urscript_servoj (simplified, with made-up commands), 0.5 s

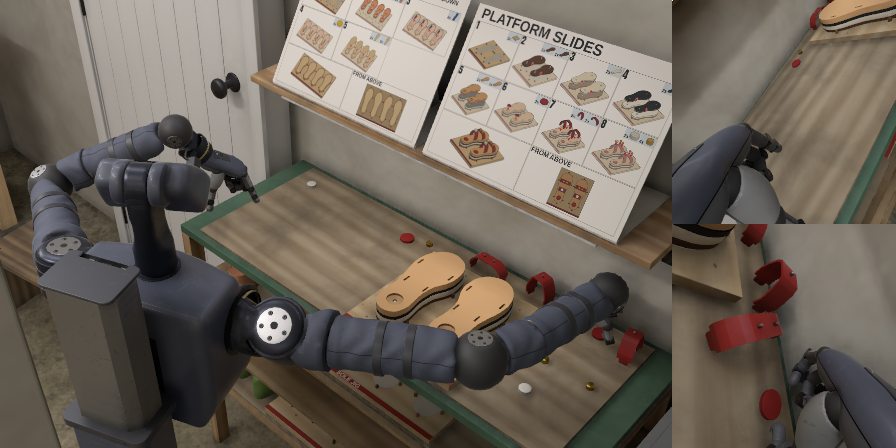R joints 127 85 -132 57 118 -51 -67, 492 -729 825, 13 -32 -94, 93 38 0, 28, tips 16 17 107, 16 76 108, 6 44 74, -10 40 66, -21 39 59. L joints 84 47 -63 114 86 -77 16, 492 110 921, 0 0 -100, -64 77 0, 63, tips 15 6 124, 15 -100 125, 6 -43 74, -10 -41 66, -22 -39 60. Torso joints 511. Base. Camera -837 -717 1991, 74 32 -59, 39 -92 -1
right: servoj([2.2172, 1.4806, -2.3109, 0.9990, 2.0595, -0.8920, -1.1613])
right: rq_move(181)
right: set_thumb([0.016, 0.017, 0.107])
right: set_index([0.016, 0.076, 0.108])
right: set_middle([0.006, 0.044, 0.074])
right: set_ring([-0.010, 0.040, 0.066])
right: set_little([-0.021, 0.039, 0.059])
left: servoj([1.4707, 0.8270, -1.0990, 1.9916, 1.4947, -1.3395, 0.2804])
left: rq_move(87)
left: set_thumb([0.015, 0.006, 0.124])
left: set_index([0.015, -0.100, 0.125])
left: set_middle([0.006, -0.043, 0.074])
left: set_ring([-0.010, -0.041, 0.066])
left: set_little([-0.022, -0.039, 0.060])
set_torso([0.511])
set_base([0.000, 0.000, 0.0000])

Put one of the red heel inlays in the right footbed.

right: servoj([2.0746, 1.4841, -2.2144, 0.9975, 2.0903, -0.8499, -1.1866])
right: rq_move(203)
right: set_thumb([0.017, 0.023, 0.107])
right: set_index([0.017, 0.070, 0.108])
right: set_ring([-0.010, 0.041, 0.066])
right: set_little([-0.021, 0.039, 0.060])
left: set_thumb([0.015, 0.007, 0.124])
left: set_index([0.015, -0.100, 0.126])
left: set_middle([0.006, -0.044, 0.074])
left: set_little([-0.021, -0.039, 0.060])
set_base([0.000, 0.000, -0.0004])
